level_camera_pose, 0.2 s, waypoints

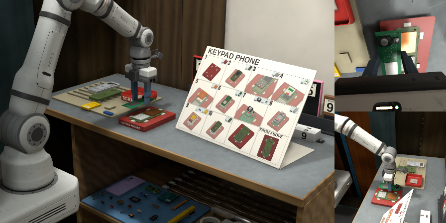R -90 595 1709, -1 100 0, 77 1 -64, 47. Camera 665, 0 35 94, 100 -1 0
R478649677499600500577501436047

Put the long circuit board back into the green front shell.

R484651671500600500577500436041
